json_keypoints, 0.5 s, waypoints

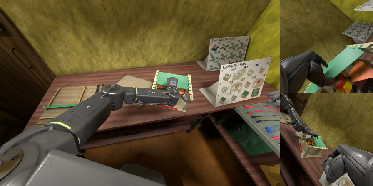R 479 -431 1082, 11 28 -95, 71 65 27, 0, tips 18 37 68, 15 40 104, 5 36 63, -8 34 56, -18 32 50. L 660 -80 948, 65 -1 -76, -76 0 -65, 20, tips 12 -17 105, 13 -61 106, 5 -37 60, -8 -35 53, -18 -34 48. Base. Head 14 49. Camera 130 16 1414, 64 16 -75, 24 -97 0
{"right": {"points": [466.6, -464.7, 1196.7, 472.3, -437.5, 1079.5, 486.5, -424.5, 1085.0], "thumb": [18.1, 36.7, 67.5], "index": [14.5, 39.7, 104.2], "middle": [4.7, 36.5, 62.8], "ring": [-8.4, 33.6, 55.7], "little": [-18.4, 32.4, 50.1]}, "left": {"points": [582.4, -79.0, 1039.3, 645.2, -80.1, 935.2, 675.3, -80.2, 960.9], "thumb": [12.4, -16.9, 104.7], "index": [12.9, -61.5, 105.5], "middle": [5.4, -36.6, 60.4], "ring": [-8.4, -34.7, 52.8], "little": [-18.4, -33.8, 47.5]}, "base": [0.0, 0.0, 0.000], "head": [0.247, 0.850]}

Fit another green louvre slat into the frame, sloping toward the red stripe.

{"right": {"points": [466.3, -464.6, 1196.9, 472.1, -437.5, 1079.7, 486.3, -424.5, 1085.1], "thumb": [18.3, 36.9, 68.4], "index": [15.0, 39.4, 104.8], "middle": [4.7, 36.5, 62.7], "ring": [-8.4, 33.6, 55.9], "little": [-18.3, 32.4, 50.1]}, "left": {"points": [577.8, -34.2, 1112.7, 617.7, -33.2, 997.9, 651.4, -31.8, 1016.0], "thumb": [12.3, -17.2, 104.6], "index": [12.9, -60.5, 105.5], "middle": [5.4, -36.7, 61.8], "ring": [-8.4, -34.6, 53.9], "little": [-18.4, -33.8, 48.5]}}
